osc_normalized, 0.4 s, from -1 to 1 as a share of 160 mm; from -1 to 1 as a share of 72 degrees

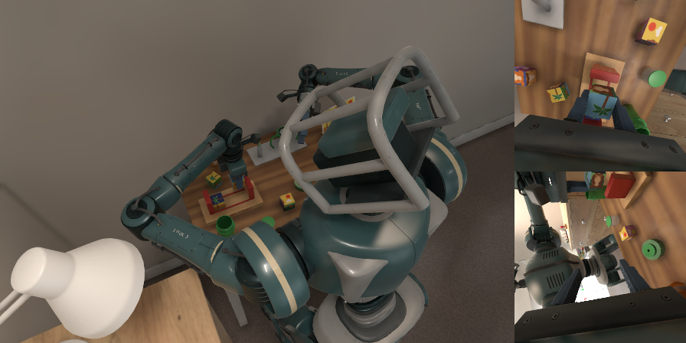R 399 -140 196, -67 62 -41, 37 -20 -91, 68. L 421 96 124, 0 0 -100, -99 17 0, 39. Base. Camera -166 327 969, 54 -28 -79, -53 -85 -6

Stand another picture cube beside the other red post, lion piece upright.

[0.000, 0.000, 0.000, 0.000, 0.000, 0.000, -0.24, -0.003, -0.002, -0.088, -0.009, -0.005, -0.004, 0.39, 0.000, 0.000, 0.000]
